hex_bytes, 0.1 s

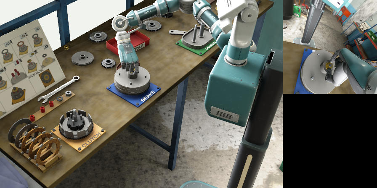R -7 1094 1369, 0 100 1, 40 0 -92, 10, tips 16 29 107, 18 65 109, 6 45 63, -10 43 56, -22 41 51. Base. Camera 2044, 2 67 74, 100 -3 0

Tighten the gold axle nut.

800800800800800800D8580E8117FE7FC7F17F28008008268007F381A80D7E681A800800800
